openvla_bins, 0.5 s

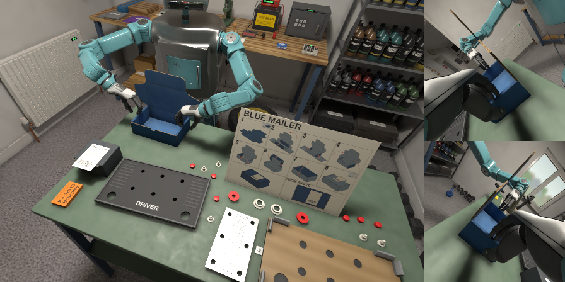R -352 -139 1016, 15 75 64, 93 12 -35, 29, tips 15 25 124, 21 69 126, 5 69 125. L -110 -68 967, -27 63 72, 90 43 -4, 29, tips 15 -25 124, 21 -69 125, 4 -68 123. Base. Camera 1540, 6 -71 -70

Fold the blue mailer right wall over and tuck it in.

128 130 131 128 128 128 78 128 128 128 128 128 128 127 128 128 129 133 132 128 128 129 77 128 128 128 128 128 129 127 129 129 128 128 128
